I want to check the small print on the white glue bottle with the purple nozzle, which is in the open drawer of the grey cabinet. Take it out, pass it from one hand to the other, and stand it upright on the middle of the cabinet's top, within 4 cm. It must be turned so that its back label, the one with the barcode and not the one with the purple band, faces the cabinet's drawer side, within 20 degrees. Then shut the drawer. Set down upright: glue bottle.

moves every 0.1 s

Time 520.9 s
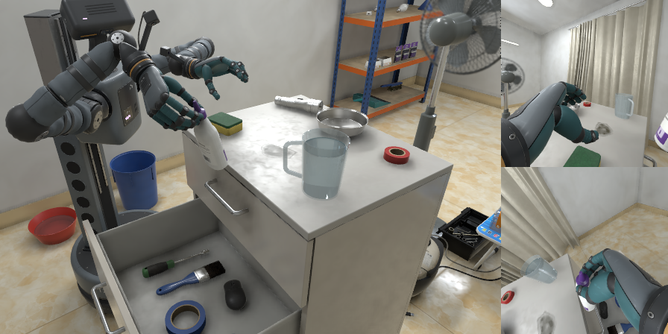C531 R472575444581558509497519402022t514529624i520566625m505567625r488560622l472562609e382579438 L484584508544544422421560489071t515496625i521410625m504410625r488409622l472408608e458582610

R513493528503505501500t506534485 L488503477486493508500
R513493529502505501500 L489502477486493507500e506506458
R513494529501504501500 L490501478486493507500e503506459
R513494530501504501500 L490502477486492508500e500508457
R513496528502504502500 L490502478487492507500e497508458
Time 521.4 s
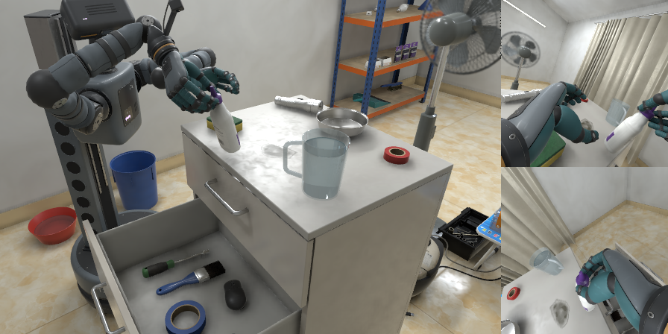C531 R480573460580560503487522403022t515529624i521566625m505566625r488560622l472562609e393564447 L479585494551530419417542463071t515496625i521410625m504410625r488409622l473408608e460586587

R511496525502504501500 L491502481489493506500e494504463
R508496520501503500500 L493501485491495505500e494501473
R505497514500502500500 L495500490494497503500e496501484
R503498508 L497500496497498501500
hold
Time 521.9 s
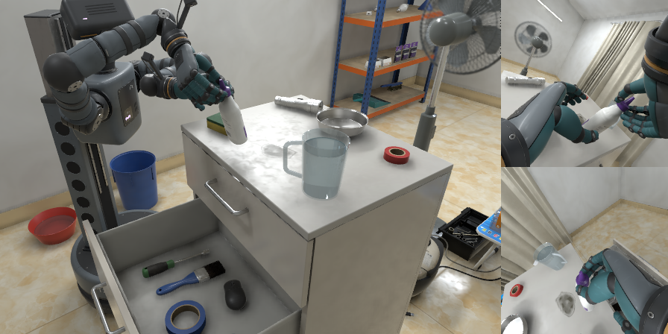C531 R484572467579561500483523404022t515529624i521566625m505566625r488560622l472562609e400557454 L477586488555523420418531453071t515496625i521410625m504410625r488409622l472408608e458587573

hold
R498499501500500500500 L499499501
hold
R499498501
hold
L499499502
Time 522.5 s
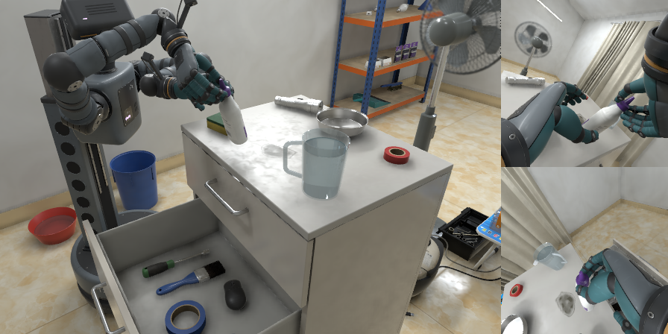C531 R484572467579561500483523404022t515529624i521566625m505566625r488560622l472562609e400557454 L477585488555523420418532453071t515496625i521410625m504410625r488409622l473408608e458587573

L499498502
hold
hold
L499500501
Lt500499500i500503500m500503500r500503500l500505501
L500500499t500497500i500505500m500505500r500505500l500507501
